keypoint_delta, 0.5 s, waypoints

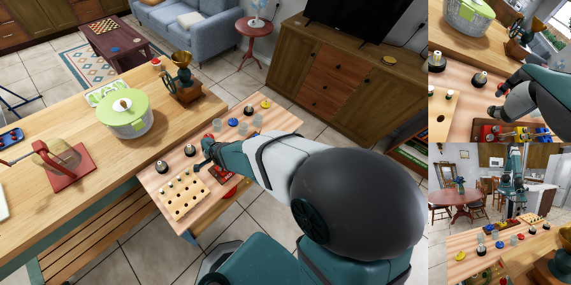R -33 653 355, -11 99 0, -28 -3 96, 12, tips 15 28 124, 15 66 125, 7 43 74. Base. Head 50 57. Camera 805, 0 84 54, 100 0 0

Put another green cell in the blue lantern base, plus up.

R370540444561499532525499521t500500500i499499500m500500500 B500500500
